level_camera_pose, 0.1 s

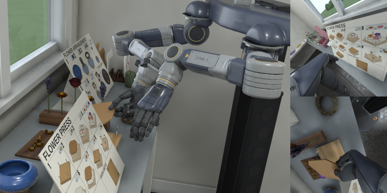R -67 578 1303, -86 41 -31, 39 91 14, 0, tips 15 38 124, 24 52 125, 7 53 125, -10 43 56, -22 42 51. L 48 519 1049, -1 100 1, 59 0 81, 96, tips 15 12 123, 21 -106 124, 4 -106 125, -13 -107 122, -28 -104 102. Base. Camera 730, 3 37 93, 100 -9 0
R483645576414541469539591514000t500500500i500500500m500500500r500500500l500500500 L512630512499600501559500581096t500500500i500500500m500500500r500500500l500500500 B500500500

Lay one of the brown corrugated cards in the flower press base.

R485652576415542469540591514000t502511496i499495498m500496498r500499500l501500501
